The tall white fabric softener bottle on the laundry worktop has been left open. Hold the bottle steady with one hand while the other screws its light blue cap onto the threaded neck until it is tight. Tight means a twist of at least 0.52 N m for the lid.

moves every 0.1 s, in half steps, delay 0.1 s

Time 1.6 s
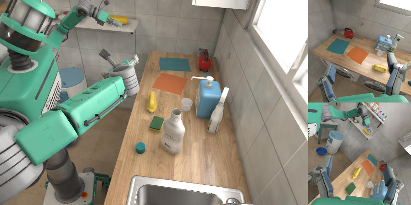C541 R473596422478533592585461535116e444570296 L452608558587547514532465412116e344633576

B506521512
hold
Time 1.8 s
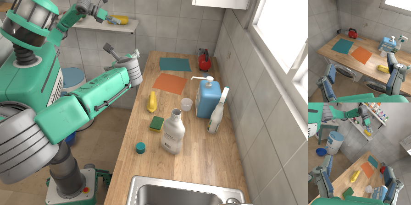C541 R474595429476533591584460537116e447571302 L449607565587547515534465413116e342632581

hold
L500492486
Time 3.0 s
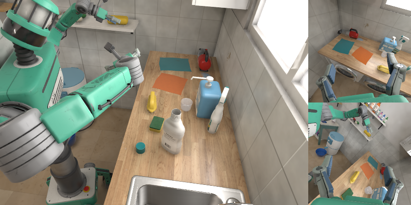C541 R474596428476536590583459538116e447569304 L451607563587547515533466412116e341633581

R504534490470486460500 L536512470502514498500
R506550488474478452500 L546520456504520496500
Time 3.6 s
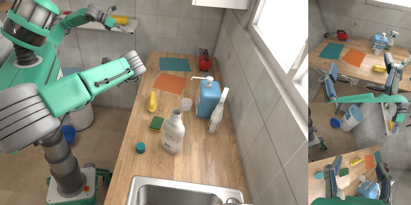C541 R477615423481568571541440569085e446562312 L469617546590543498513470406108e350623583

R514582474484458454500e526514516 L584554394506524492500
R512582474486456456500e528518514 L582558390506524492500
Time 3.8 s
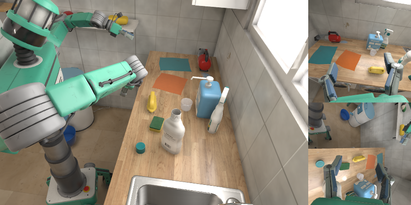C541 R479624421482575564520439577085e448564314 L478623535591541492504471404108e359617584

R512582474490456458500 L582562384506526490500
R514582474492454460500 L578566380506526490500
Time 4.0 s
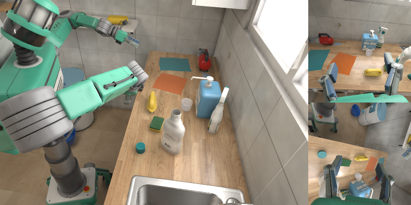C541 R481633418484580558498441581085e451566315 L487629524591538485495474404108e370611583

R514582476492452464500 L572570376506524490500e634488476
R514582476494452466500 L568568372506524490500e636510470
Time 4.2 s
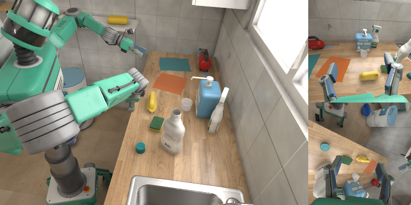C541 R482642416486584553476445580085e454569315 L495637512591536478486476404108e384608580

R514582478498452468500 L562568372504524488500
R514582478498450468500 L556566372504524488500
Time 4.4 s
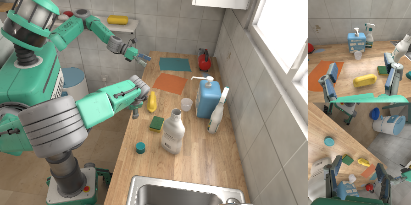C541 R484651414486586549456450575085e457573316 L502644499590533471477479405108e397611576

R514582478498450468500 L548566372504524488500
R514580480498450470500 L542562372506524486500
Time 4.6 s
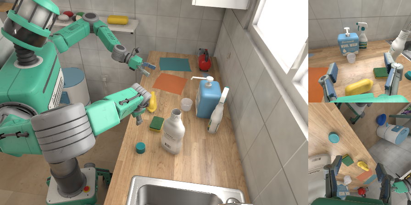C541 R486660412487588546438457565085e461577316 L507652486588531464468481407108e409616571

R516580482496450472500e536550510 L536560376506522486500
R516582482494448472500 L532556378504522486500
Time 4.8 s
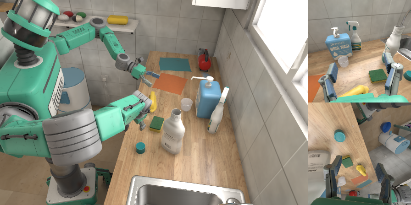C541 R488668410488590543423464553085e464581317 L511658473586528457460485410108e419622565

R516580484492446472500 L528552386504522484500
R516576486488446472500 L522548394504522484500
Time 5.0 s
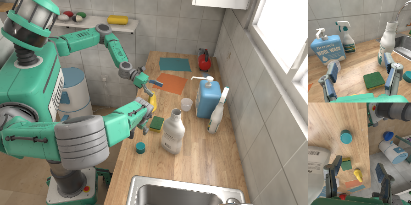C541 R490677409489592538411474537085e467586319 L514664461584524451452489413108e427629558

R514564490484446474500 L514538410504522484500
R512556492480448474500 L506528424504520484500
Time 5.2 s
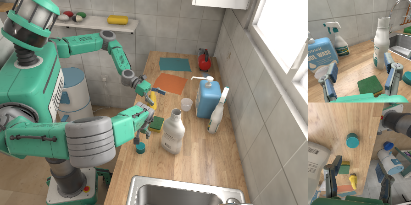C541 R492685407491595531403484520085e470588324 L516669451581521445445493417108e432635552

R508546492476454478500 L500520442502518486500
R508536494472460482500e518502568 L496514454502514488500
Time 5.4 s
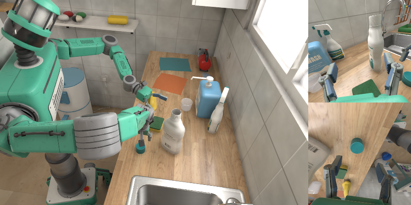C541 R493690407494597522400493504085e472588330 L517672444578517440439496420108e434641549

R506524496466470486500e514496574 L492506470502510490500
R504516496466480488500 L490500480500506494500
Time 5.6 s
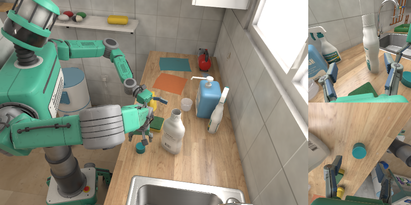C541 R494693406497599510400497492085e473587337 L516673441576515437436499423108e434644547

R500506498478490492500 L492498490500504498500
L494496496500502498500
